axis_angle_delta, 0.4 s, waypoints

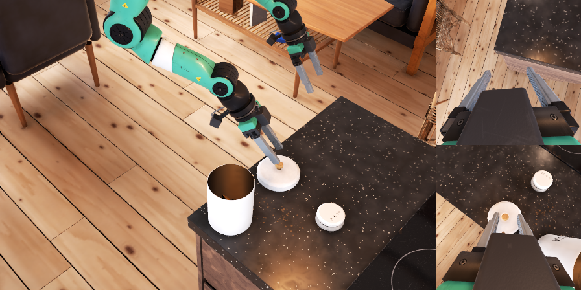R 246 -144 92, 54 11 -83, 22 -98 1, 40. L 238 200 64, 48 0 -88, 0 -100 0, 80. Base. Camera 483 -981 1013, -30 63 -72, 91 42 0

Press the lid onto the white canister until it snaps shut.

right position: 0.7 0.9 -4.7; rotation: 0.22 0.10 0.97 2.1
left position: 0.0 0.0 0.0; rotation: -0.74 0.36 -0.57 0.1
base: 0.0 0.0 0.0
